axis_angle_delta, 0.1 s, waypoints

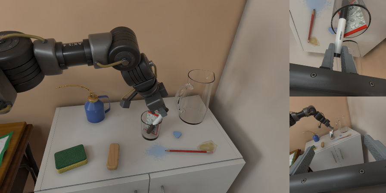R 413 -35 332, 30 95 -7, 95 -31 -5, 110. L 521 685 138, 46 11 -88, -3 99 11, 16. Camera 353 228 572, 17 77 -61, 98 -19 4

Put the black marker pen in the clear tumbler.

right position: 0.0 0.0 0.0
left position: -0.1 0.1 -0.4; rotation: 0.46 0.27 -0.85 0.3; gripper: 0.9
